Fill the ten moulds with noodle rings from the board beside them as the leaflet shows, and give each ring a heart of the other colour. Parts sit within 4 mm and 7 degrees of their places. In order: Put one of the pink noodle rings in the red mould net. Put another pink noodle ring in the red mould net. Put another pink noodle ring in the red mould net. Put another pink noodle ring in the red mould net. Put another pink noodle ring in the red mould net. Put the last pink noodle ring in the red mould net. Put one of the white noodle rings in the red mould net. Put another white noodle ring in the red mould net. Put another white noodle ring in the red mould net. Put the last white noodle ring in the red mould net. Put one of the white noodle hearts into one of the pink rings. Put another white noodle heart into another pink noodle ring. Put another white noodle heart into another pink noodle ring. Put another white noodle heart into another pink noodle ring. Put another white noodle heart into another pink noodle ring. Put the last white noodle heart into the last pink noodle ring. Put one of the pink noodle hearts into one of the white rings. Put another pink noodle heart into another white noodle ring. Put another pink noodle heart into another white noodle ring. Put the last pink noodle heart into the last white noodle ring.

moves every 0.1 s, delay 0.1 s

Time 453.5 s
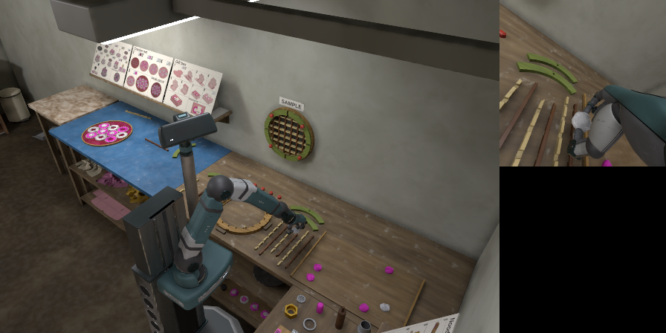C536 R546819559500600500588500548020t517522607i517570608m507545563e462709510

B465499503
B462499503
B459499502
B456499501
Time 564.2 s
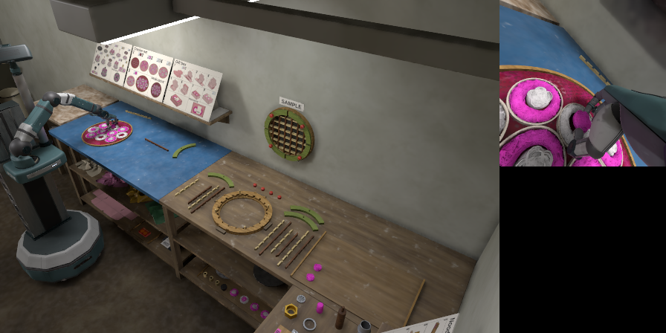C536 R230840849500600500546500589021t517522606i517571608m507545563e186738757

R500494500t499495501i499504500
R500491500t497494501i499507500m500499503
R500487499t498494500i499506499m500499507
R502478496t500498500i500503500m500498507
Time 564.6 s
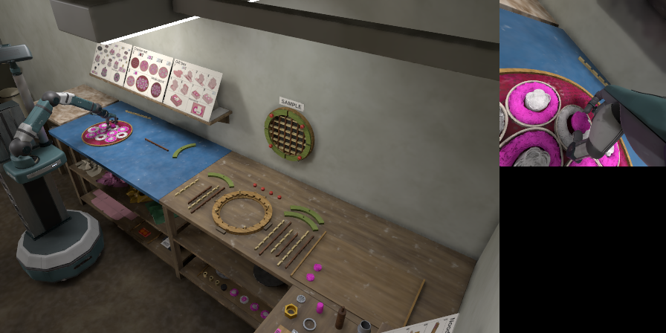C536 R230836849500600500546500589030t514516607i516578608m507544566e186736756

R504470491500501500500m500499507
R509467478500503500500m500500505
R515470466500505500500
R520477457499507501500
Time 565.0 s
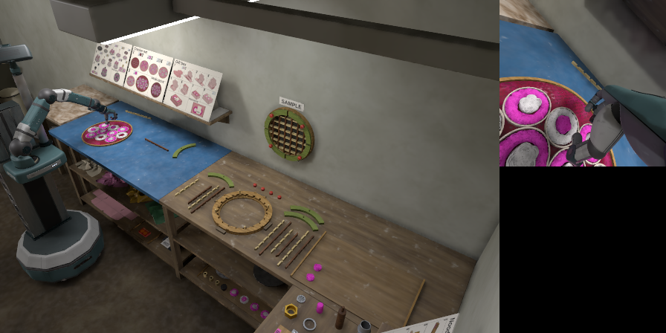C536 R233824843501600501549499587030t516516607i516578608m507543573e184726747

R522486452499508501500
R523493450500508500500m500500501
R523496449500508500500
R524499449499509500500
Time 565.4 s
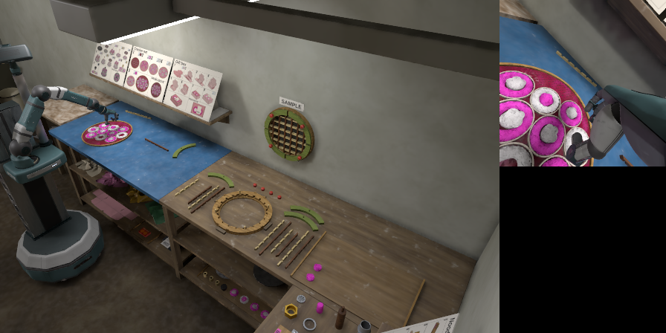C536 R242819823500600501559499581030t516516607i516578608m507544574e185717736

R524500449499509500500
R524500448499510500500
R524500448499510500500
R525500448499510500500
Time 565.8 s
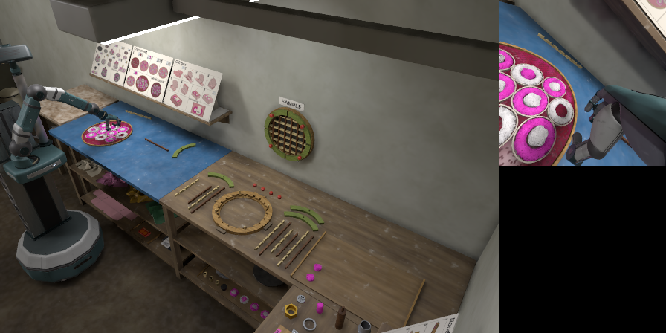C536 R253819799500600500571500570030t516516607i516578608m507544574e186713726

R524500448500511500500
R523500450500511500500
R522500453499510500500
R520500459499508500500
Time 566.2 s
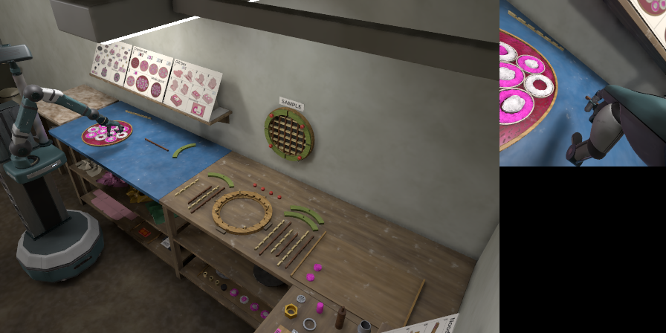C536 R262819781500600501580500560030t516516607i516578608m507544574e187710718

R516500466499507500500
R511500476499505500500
R507500484500503500500
R504500492
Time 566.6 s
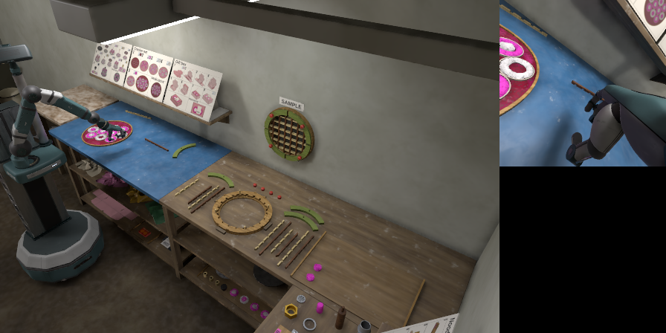C536 R268819768500600500586500552030t516516607i516578608m507544574e188709715

hold
R501500499500500500500
hold
hold
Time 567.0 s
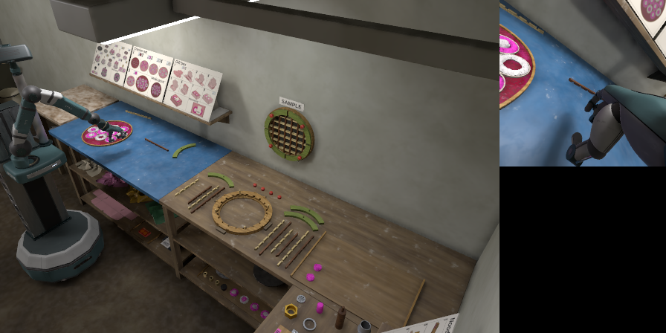C536 R269819767500600500586500551030t516516607i516578608m507544574e188709714

B502500500
B506500500
B510500500
B515500500
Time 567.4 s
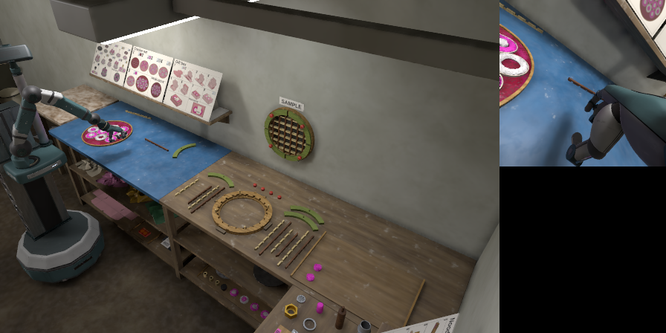C536 R271819765500600500586500551030t516516607i516578608m507544574e190709713

B519500500
B523500500
B527500500
B532500499
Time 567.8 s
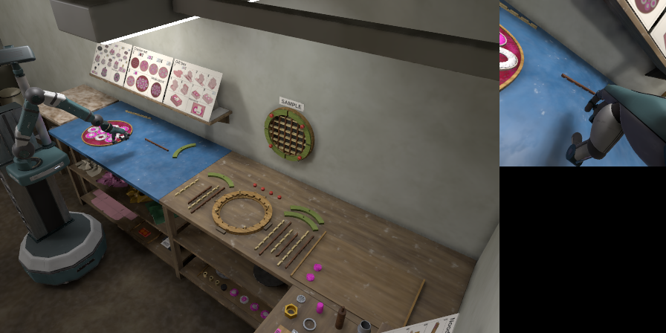C536 R278819760500600500586500551030t516516607i516578608m507544574e198709707

B536500499
B539500500
B543500500
B546500500
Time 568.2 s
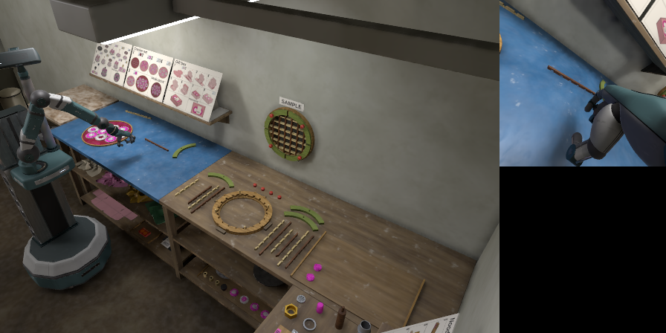C536 R292819749500600500586500551030t516516607i516578608m507544574e211709697

B550500499
B553500499
B556500499
B559500500
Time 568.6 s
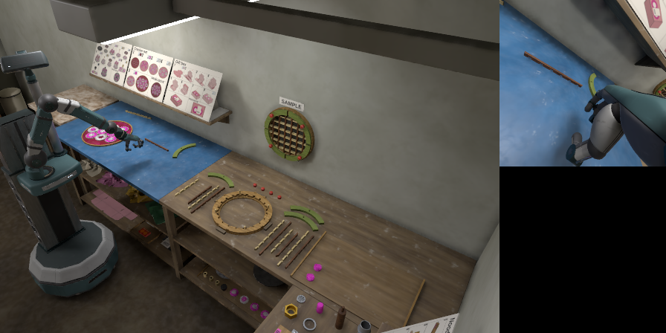C536 R312819733500600500586500551030t516516607i516578608m507544574e229709683

B562500500
B564500500
B567500499
B569500499
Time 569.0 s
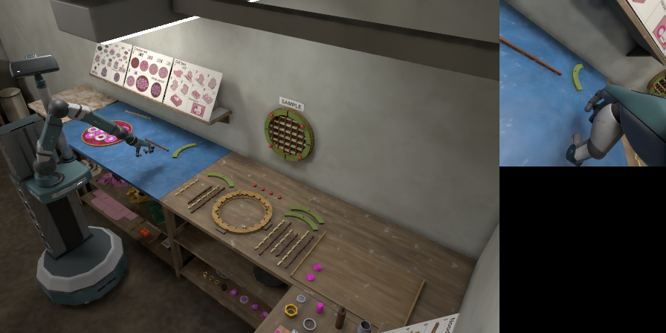C536 R332819718500600500586500551030t516516607i516578608m507544574e251709665

B570500499
B571500499
B572500499
B574500500
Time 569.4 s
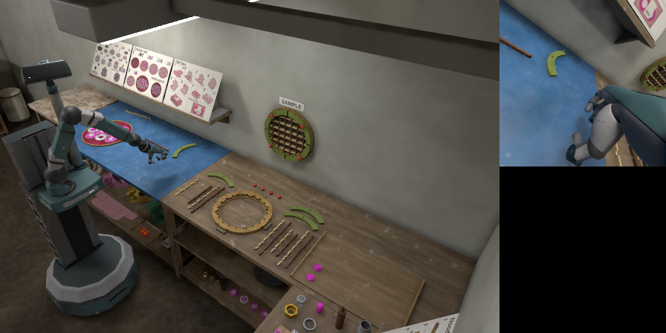C536 R359819696500600500586500551030t516516607i516578608m507544574e275709646

B575500500
B576500499
B576500499
B576500499
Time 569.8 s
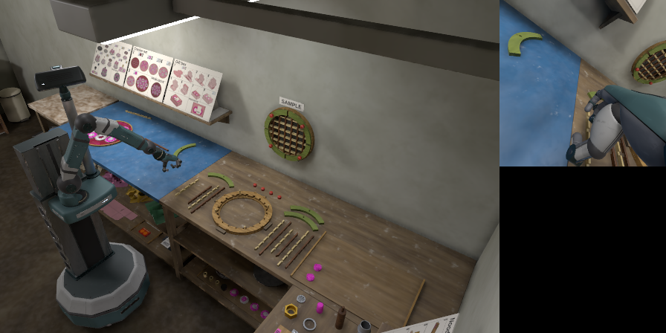C536 R382819678500600500586500551030t516516607i516578608m507544574e301709626

B576500500
B575500500
B574500499
B573500499
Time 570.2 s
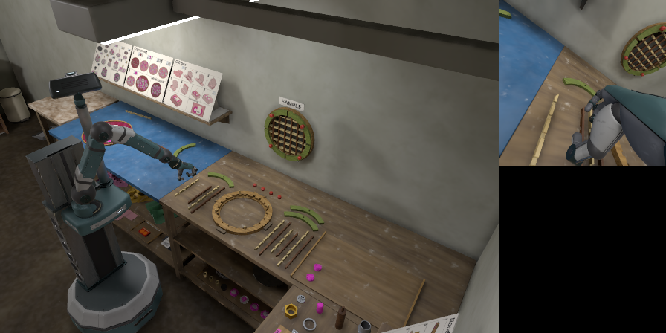C536 R408819657500600500586500551030t516516607i516578608m507544574e327709605

B572500499
B571500499
B569500499
B567500500
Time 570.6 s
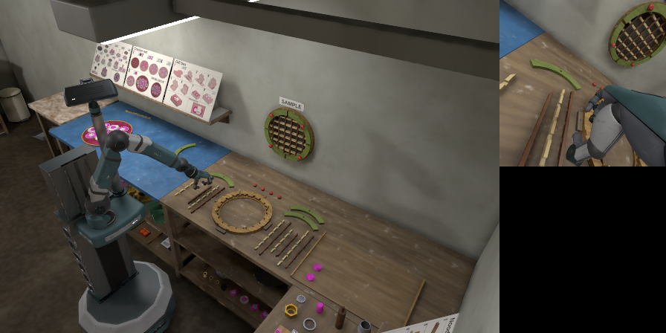C536 R435819636500600500586500550030t516516607i516578608m507544574e351709586

B565500500
B563500500
B560500499
B557500499
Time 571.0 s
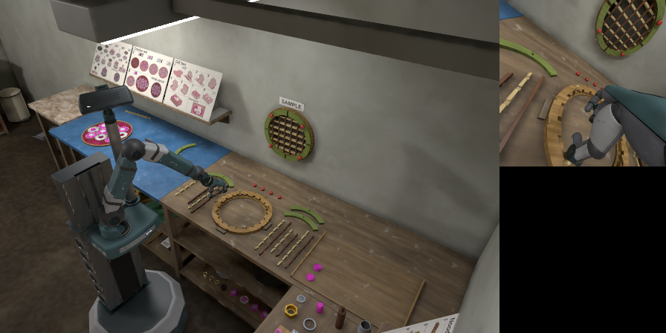C536 R454819621500600500586500550030t516516607i516578608m507544574e373710569

B554500499
B551500500
B548500500
B545500500
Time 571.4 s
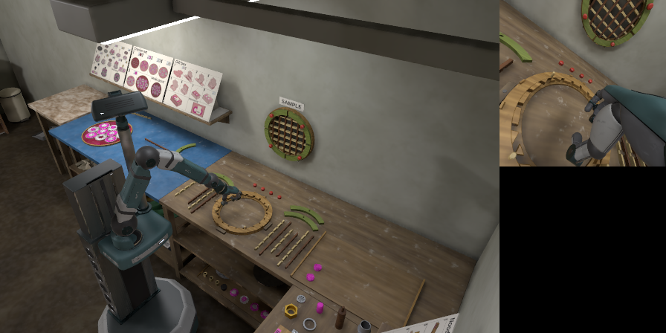C536 R472819606500600500587500550030t516516607i516578608m507544574e390710555

B541500500
B537500500
B533500499
B529500499
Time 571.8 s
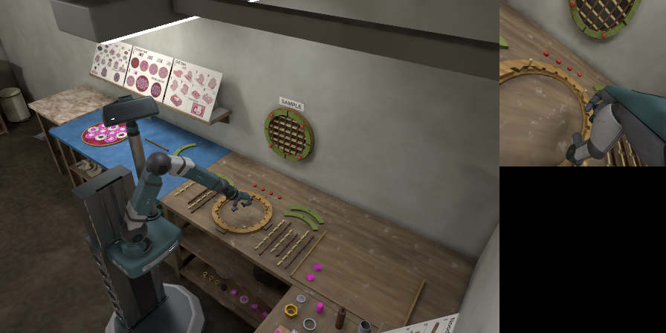C536 R486819595500600500587500550030t516516607i516578608m507544574e403710544

B525500500
B521500500
B516500500
B512500500
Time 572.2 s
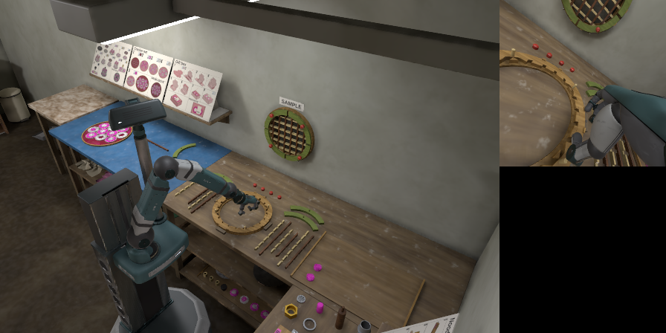C536 R492819590500600500587500550030t516516607i516578608m507544574e411710539

B508500500
hold
hold
hold
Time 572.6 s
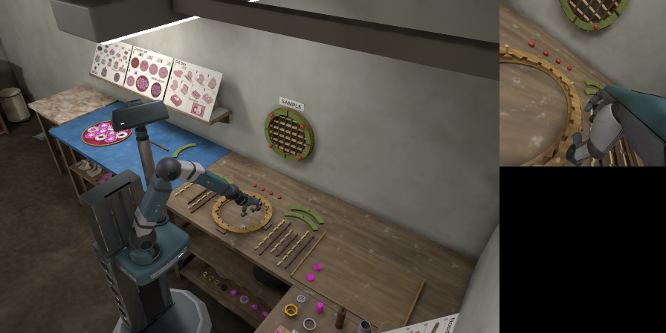C536 R494819589500600500587500550030t516516607i516578608m507544574e412710537

hold
hold
hold
R504500496500501500500
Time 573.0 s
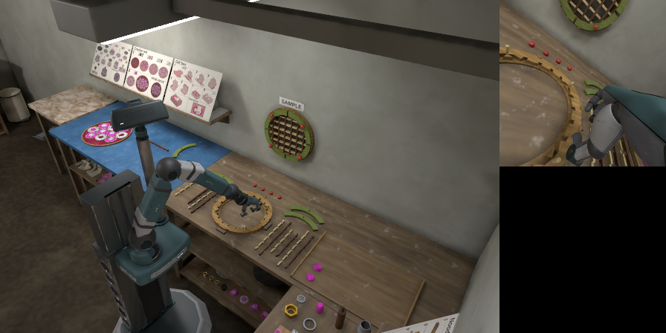C536 R494819589500600500587500550030t516516607i516578608m507544574e412709537

R509501492500502500500
R515502486500504500500
R522503480500506500500
R530504472500508500500
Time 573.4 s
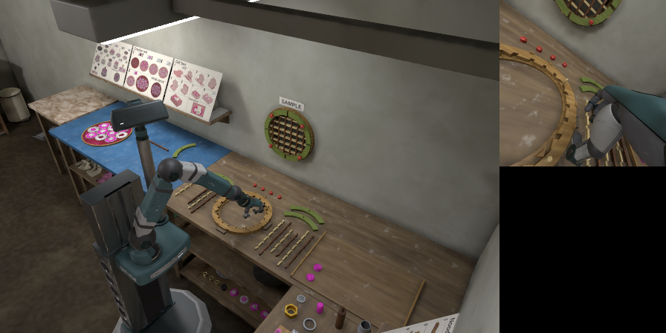C536 R502820582500600500590500543030t516516607i516578608m507544574e415711536

R535504467500509500500
R538505464500509500500
R539504463500509499500
R539504463500508499500
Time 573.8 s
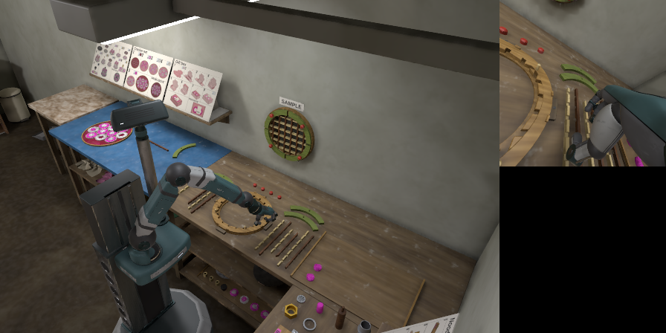C536 R516822570500600500595500532030t516516607i516578608m507544574e424715534

R539504462500508499500
R540505462500508500500
R539505462500508500500
R539505463500507499500
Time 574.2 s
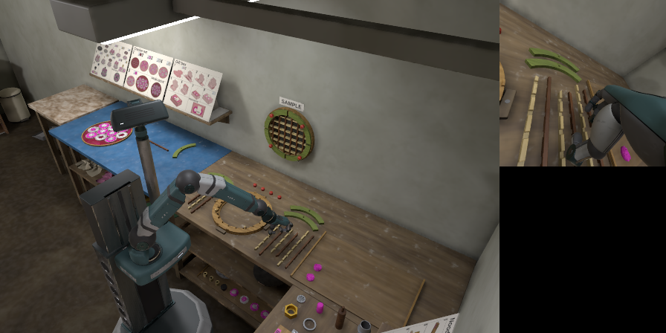C536 R536824553499600500598501519030t516516607i516578608m507544574e434722529

R539504463500507499500
R539504462500507499500
R539505462500506499500
R538506463500506499500
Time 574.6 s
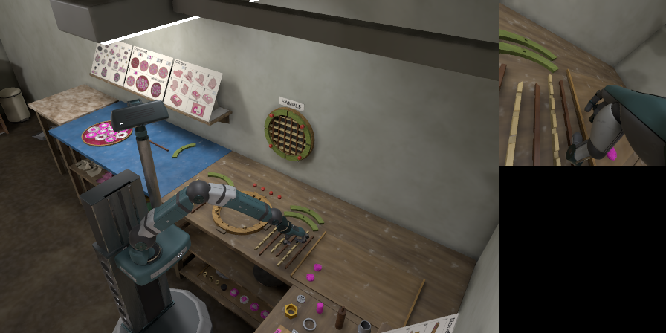C536 R551826539500600500599500510030t516516607i516578608m507544574e445733524

R538506464500506499500
R537506465500505499500
R534507468500505499500
R528508474500504499500
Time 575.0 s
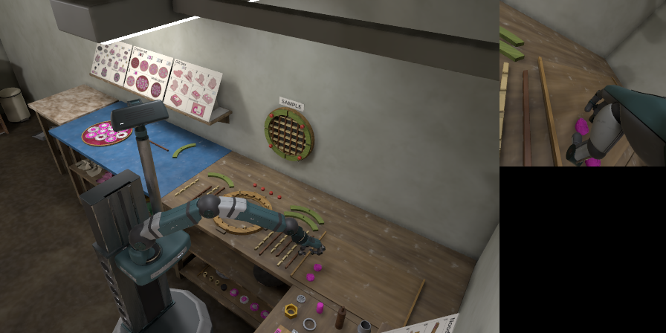C536 R568829524500600500600500501030t516516607i516578608m507544574e454748519

R522509479500503499500
R514508486
R508507492
R503504496
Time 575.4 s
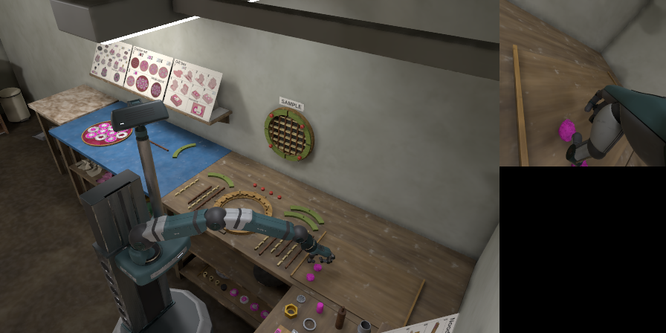C536 R574832519500600500600500499030t516516607i516578608m507544574e459759516

R501502499500500500500
hold
hold
R497506501
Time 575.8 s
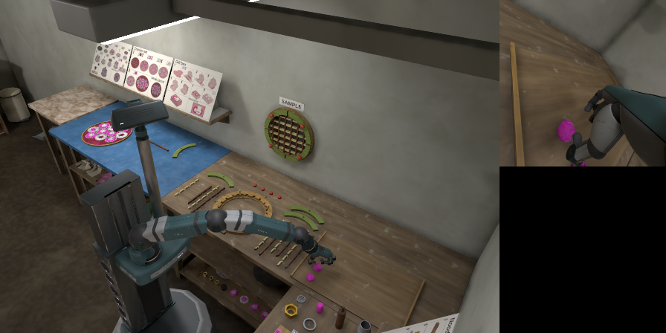C536 R574833519500600500600500499030t516516607i516578608m507544574e459760516

R494512503
R493516504
R494516504
R496515502500499500500
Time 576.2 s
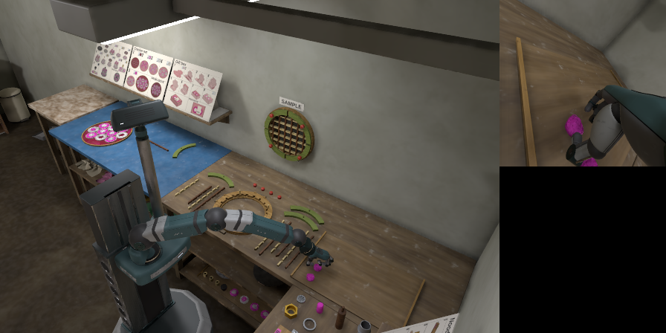C536 R571839520500600500600500499030t516516607i516578608m507544574e459759517

R498511501
R499507500
R500503500
R500501500
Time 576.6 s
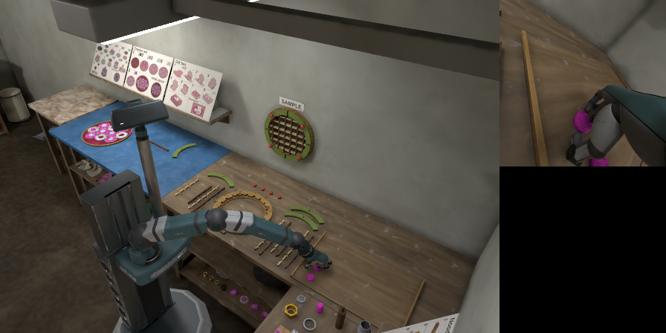C536 R571843520500600500600500500030t516516607i516578608m507544574e459760517

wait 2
Rt500503499i500496499
Rt501504499
Rt501505499i501495500
Rt501505500i501495501
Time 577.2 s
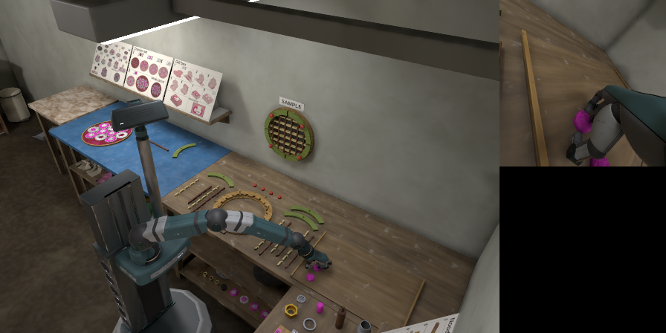C536 R571843521500600500600500500025t516519606i516574607m507544574e459760517

Ri501495500
Rt500499500i500499500
Rt500500499i500498499m500500499
Rt500502499i500497498m500500497
R500499500t500505499i500495498
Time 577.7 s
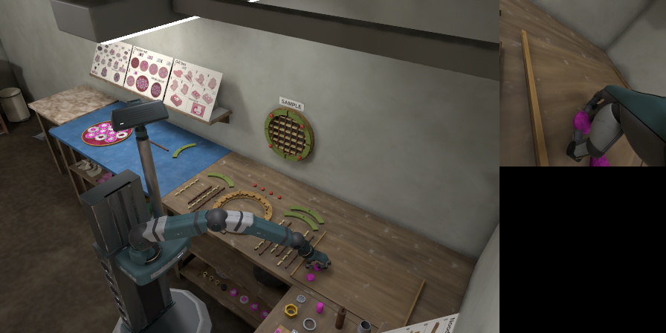C536 R571843521500600500600500500023t516520606i517572608m507544574e459760517

R500495500m500500497
R499489500t501506499i501494499m500500497
R495481504m500500497
R490475509500499500500m500500497
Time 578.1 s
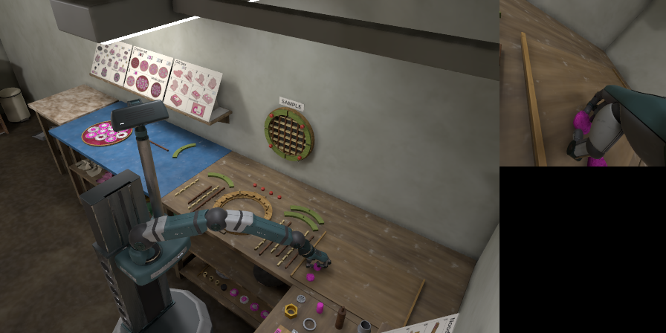C536 R571839521500600500600500500021t517521606i517571607m507544570e458756517

R480473518500497500500t500505499m500500497
R470477526500496500500t499503499i500497499m500500497
R464482532500495500500m500500497
R462487534500494501500t500503499m500501498
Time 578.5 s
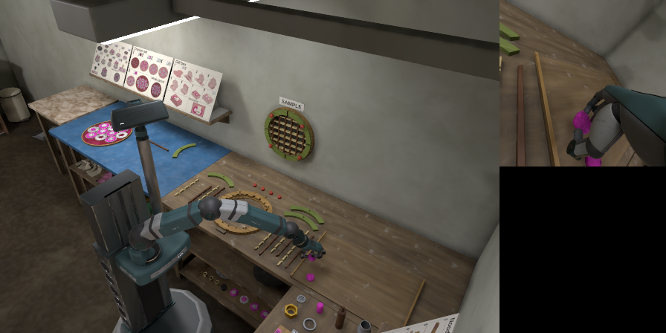C536 R559828531501600500600499505020t517522607i517571608m507544566e449739521

R461491536500494501500i501496499
R461493536500494501500t500504499i501495499m500501499
R461494536500493501500i501494498m500500499
R461495537500493501500t500505498m500500498
